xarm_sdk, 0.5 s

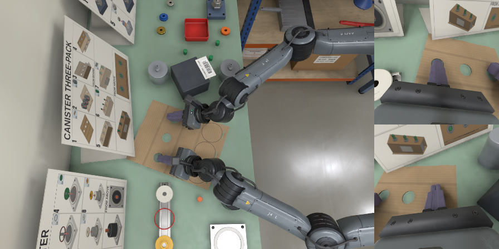R 790 -77 19, 81 -10 -58, -12 -99 0, 0. L 816 84 21, 78 -25 -58, -30 -95 1, 0. Base. Camera 746 269 954, -2 -32 -95, -100 -3 3
right.set_servo_cartesian([790.4, -76.9, 19.1, 179.9, -54.7, -7.0])
right.set_gripper_position(0)
left.set_servo_cartesian([815.7, 84.1, 21.2, 179.4, -54.5, -17.0])
left.set_gripper_position(0)
base.move(0.0, 0.0, 0.0)

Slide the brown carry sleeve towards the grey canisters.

right.set_servo_cartesian([790.8, -77.5, 15.6, 179.9, -54.7, -7.0])
right.set_gripper_position(45)
left.set_servo_cartesian([815.4, 84.3, 29.7, 179.3, -54.3, -16.9])
